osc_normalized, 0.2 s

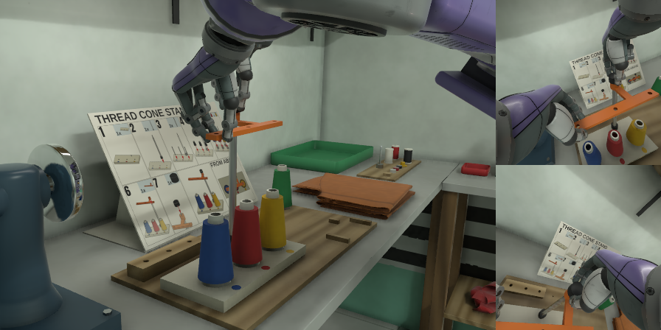R 511 97 300, 1 0 -100, 95 -31 1, 23, tips 14 27 124, 24 65 125, 7 65 125, -11 43 56. L 450 219 267, 1 -31 -95, -100 -1 0, 16, tips 15 -30 124, 24 -61 125, 7 -61 125, -10 -43 56. Base. Camera 41 734 360, 55 -81 -21, -82 -57 1

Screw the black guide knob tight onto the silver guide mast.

[0.002, -0.004, 0.000, -0.007, -0.005, -0.157, 0.82, -0.007, -0.060, 0.016, 0.003, 0.031, 0.005, 0.003, 0.038, 0.012, 0.000, 0.000, 0.000, 0.000, 0.000, 0.000, 0.000, 0.000, 0.000, 0.98, 0.000, 0.000, 0.000, 0.000, 0.000, 0.000, 0.000, 0.000, 0.000, 0.000, 0.000, 0.000, 0.000, 0.000, 0.000]
